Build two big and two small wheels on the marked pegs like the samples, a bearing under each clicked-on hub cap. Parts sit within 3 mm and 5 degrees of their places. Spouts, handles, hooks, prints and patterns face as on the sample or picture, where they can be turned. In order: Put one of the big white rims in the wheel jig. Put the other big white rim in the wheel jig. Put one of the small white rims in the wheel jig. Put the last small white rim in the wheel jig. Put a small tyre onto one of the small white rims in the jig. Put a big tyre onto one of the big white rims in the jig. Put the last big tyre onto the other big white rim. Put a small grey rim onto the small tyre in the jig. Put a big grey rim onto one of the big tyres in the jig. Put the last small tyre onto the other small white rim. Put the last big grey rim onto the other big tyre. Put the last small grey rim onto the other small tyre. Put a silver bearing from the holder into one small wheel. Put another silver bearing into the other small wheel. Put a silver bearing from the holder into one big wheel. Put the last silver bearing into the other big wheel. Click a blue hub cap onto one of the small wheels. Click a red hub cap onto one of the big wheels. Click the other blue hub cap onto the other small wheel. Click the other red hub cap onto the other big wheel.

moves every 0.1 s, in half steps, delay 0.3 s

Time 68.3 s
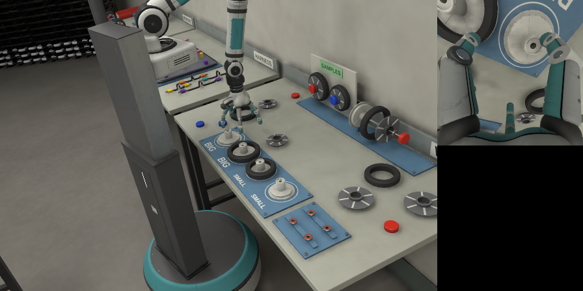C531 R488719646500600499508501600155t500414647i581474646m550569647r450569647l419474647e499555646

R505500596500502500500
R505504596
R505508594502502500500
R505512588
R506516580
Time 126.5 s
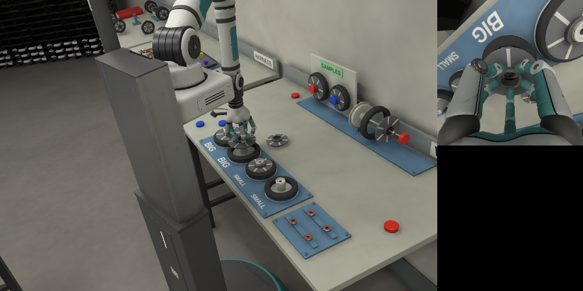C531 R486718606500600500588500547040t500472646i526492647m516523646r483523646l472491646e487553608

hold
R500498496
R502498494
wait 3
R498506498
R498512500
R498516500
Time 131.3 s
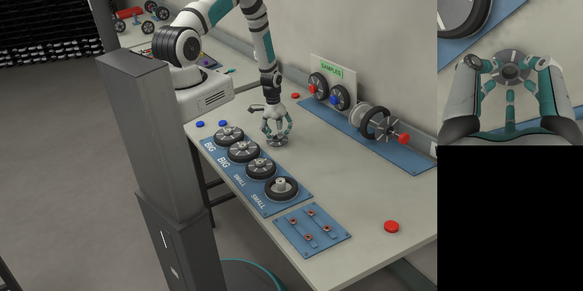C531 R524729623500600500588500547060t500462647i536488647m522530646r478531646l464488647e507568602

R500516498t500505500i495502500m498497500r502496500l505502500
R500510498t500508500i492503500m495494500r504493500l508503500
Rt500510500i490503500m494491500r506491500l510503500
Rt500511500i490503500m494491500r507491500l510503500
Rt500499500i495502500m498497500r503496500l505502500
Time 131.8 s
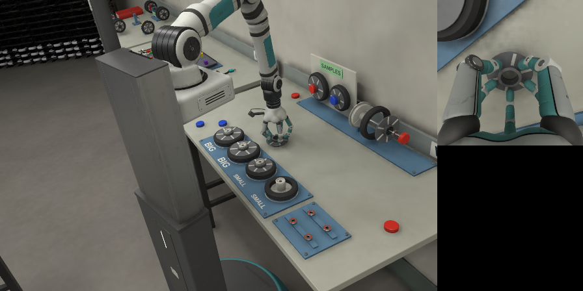C531 R524734623500600500588500547056t500465647i534489647m521529646r479529646l467489647e507572603

Rt500502498i496501498m498497498r503497498l504501498
Rt500507496i490503495m494492495r506492495l510503495
Rt500513494i484505491m490487492r510487491l516505491
Ri483506492r510487492l516506492
R500488496
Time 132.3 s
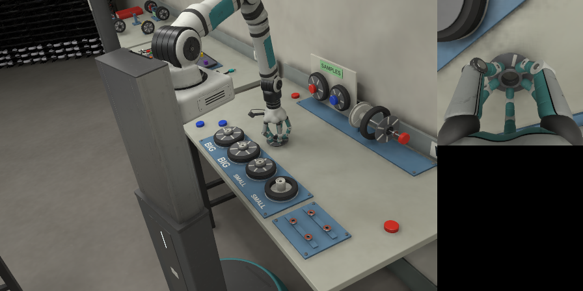C531 R524734623500600500588500547043t500470647i528491647m518524647r482524647l473491647e507573603

R500476494
R498462484500498500500i483505492
R497450470500496500500
R496444446500494500500
R496446424500494500500
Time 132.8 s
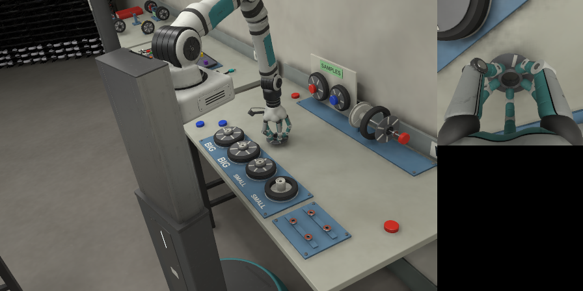C531 R524731623500600500588500547041t500472646i527492646m517523646r483523646l474491646e507571602

R493458408500494500500
R491470398500492500500
R491478394500492502500
R493484394500492502500
R493490394500492500500
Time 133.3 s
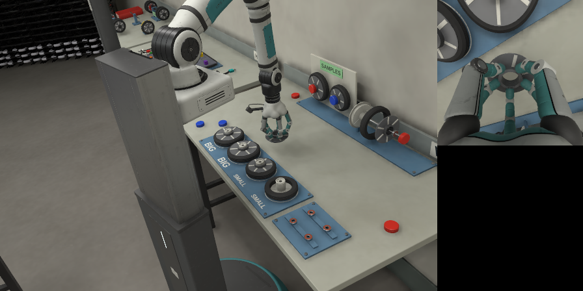C531 R522718604501600500585499552041t500472646i527492646m517523646r483523646l474491646e510556593

R493492394500492500500
R493496392498492500500
R491498392498492500500
R491500392500492500500
R491500394500494500500
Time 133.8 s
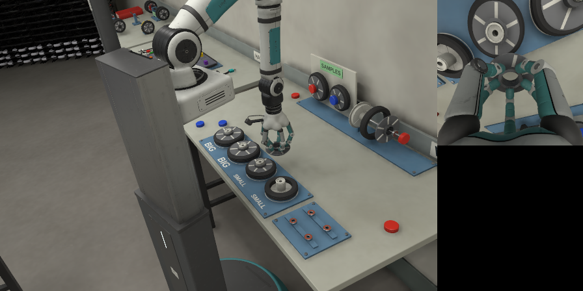C531 R520715575500600501581500559041t500472646i527492646m517523646r483523646l474491646e520550577

R491502402498494500500
R491502414498492498500
R494504430498494498500
R494504448498496500500
R497508470
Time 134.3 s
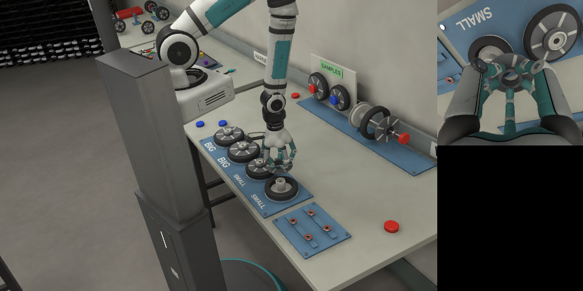C531 R518715547500600501576500565041t500472646i527492646m517523646r483523646l474491646e530551551

R498510486
R500508494
hold
R498500500t500511496i483504492m490487493r511488493l515505493
hold
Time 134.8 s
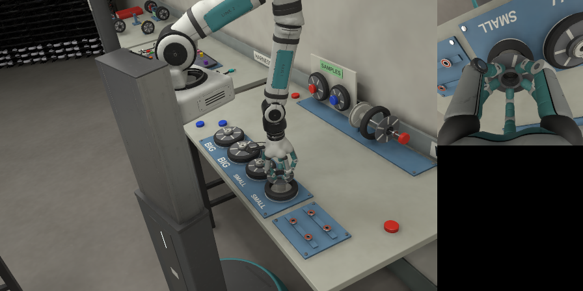C531 R517717536500600500575500567041t500472646i527492646m517523646r483523646l474491646e533554537

hold
hold
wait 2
R498498502
hold
hold
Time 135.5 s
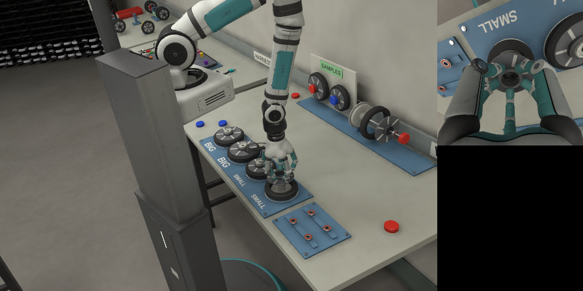C531 R518718536500600500575500567041t500472646i527491646m517523646r483523646l474492646e534555537

hold
R496506498
R496514496
R496518498
R498520500
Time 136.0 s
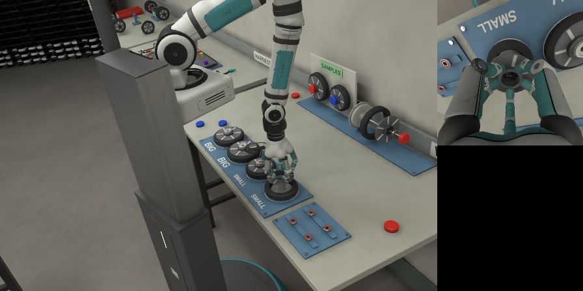C531 R517718537500600500575500567041t500472646i527491646m517523646r483523646l474492646e534555537

R500524500
R498528498t500508497i487503494m492491495r507491495l512503495
R498524498t500503499i495501498m497497498r503497498l504501498
R498518498t500499500i501500500m501500500r500501500l499500500
R498508500
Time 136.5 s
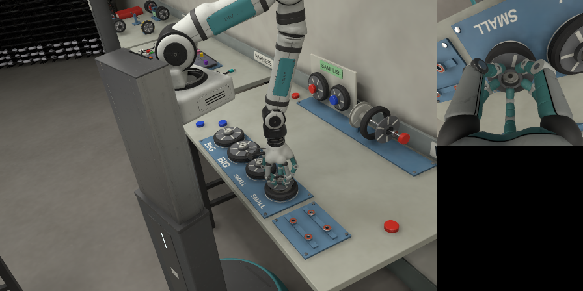C531 R517724537500600500575500567041t500472646i527491646m517523646r483523646l474492646e536561537

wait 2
Ri499500500
Rt500499500i501500500m500501500r499500500l499500500
Rt500495500i505498500m502505500r497504500l495498500
R500498498t500492500i508497500m504507500r495507500l491497500
R498496498i508497500r496505500l493497500
R498490500t500497500i504498500m502502500r498502500l496499500
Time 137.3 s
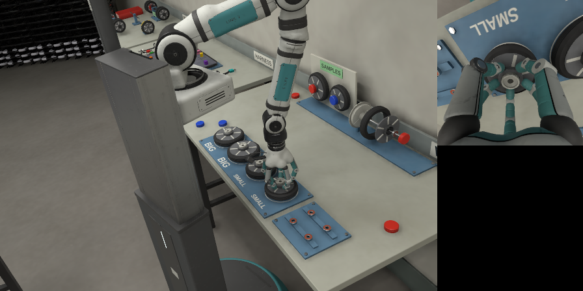C531 R517727537500600500575500567045t500470647i529491647m519524646r482525646l472491647e538565537

R498482500i501500500
R498474498500502500500
R498466494500514500500i499501500m499500500
R500462488500526500500
R499466476500530500500
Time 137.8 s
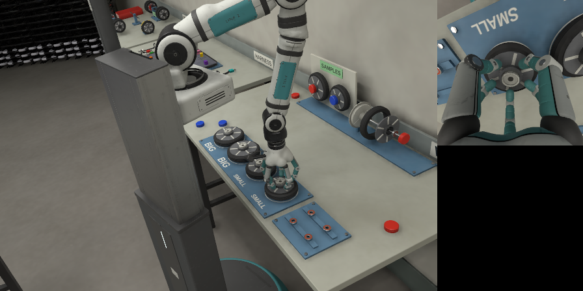C531 R517725537500600500575500567059t500463647i536488647m522530646r478530646l465489647e537563537

R501476466500530500500
R501486462500518500500
R503494464500506500500
R501498472
R501500482
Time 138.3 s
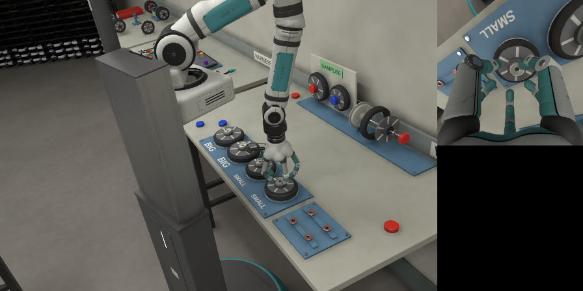C531 R517717532500600500587500549059t500463647i535489647m522530646r478530646l464489647e533554531

R500500492
hold
hold
hold
hold
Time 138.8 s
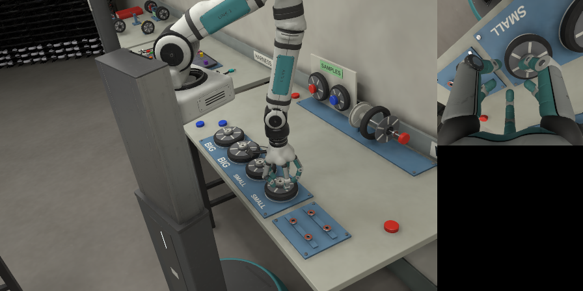C531 R518716525500600500589500546059t500463647i535489647m522530646r478530646l464489647e532553523

Rt500493503i510496503m505506503r496506503l490496503
Rt500475505i535488504m515520505r486520505l464488503
Rt500462503i561480493m523531503r478531503l438480493
Rt500458497i565479481m524533498r474536497l436479481
Rm519526495r481526495l456486480
Rt500483496i521493486r489515496
